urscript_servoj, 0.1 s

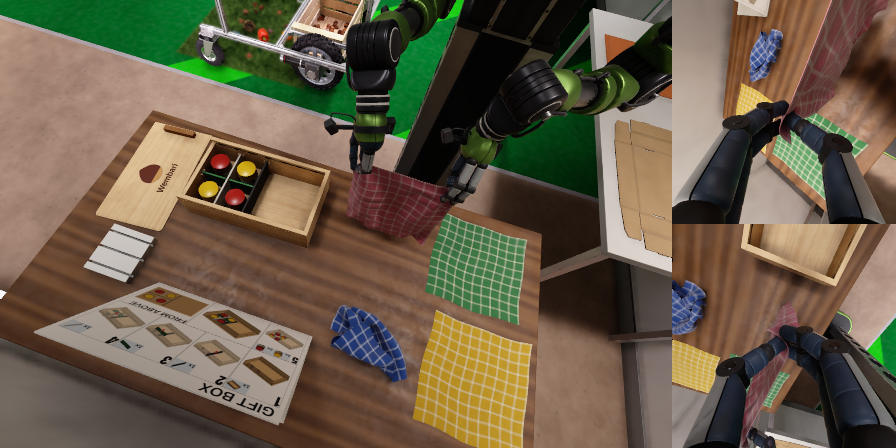R joints 10 -24 129 25 -70 140, 375 -227 261, 6 0 -100, -88 -47 -5, 0, tips 0 -5 145, 12 3 146, -12 3 147. L joints -45 -11 119 9 -101 55, 374 -21 261, 62 -6 -79, -78 -22 -59, 0, tips 0 6 146, 12 -3 148, -12 -2 147. Torso joints 843. Base. Camera 777 -179 813, -41 -8 -91, -34 94 7
servoj([0.1731, -0.4179, 2.2566, 0.4386, -1.2241, 2.4505]) # right
rq_move(255) # right
set_thumb([0.000, -0.005, 0.145]) # right
set_index([0.012, 0.003, 0.146]) # right
set_middle([-0.012, 0.003, 0.147]) # right
servoj([-0.7903, -0.1991, 2.0820, 0.1527, -1.7668, 0.9666]) # left
rq_move(255) # left
set_thumb([0.000, 0.006, 0.146]) # left
set_index([0.012, -0.003, 0.148]) # left
set_middle([-0.012, -0.002, 0.147]) # left
set_torso([0.843])
set_base([0.000, 0.000, 0.0000])

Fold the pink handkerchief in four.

servoj([0.1776, -0.4263, 2.2472, 0.4266, -1.2501, 2.4661]) # right
set_thumb([0.000, 0.010, 0.137]) # right
set_index([0.012, -0.008, 0.141]) # right
set_middle([-0.012, -0.009, 0.140]) # right
servoj([-0.8112, -0.2187, 2.0790, 0.1654, -1.7534, 0.9902]) # left
set_thumb([0.000, -0.011, 0.138]) # left
set_index([0.012, 0.011, 0.141]) # left
set_middle([-0.012, 0.011, 0.141]) # left
set_base([0.000, 0.000, 0.0001])
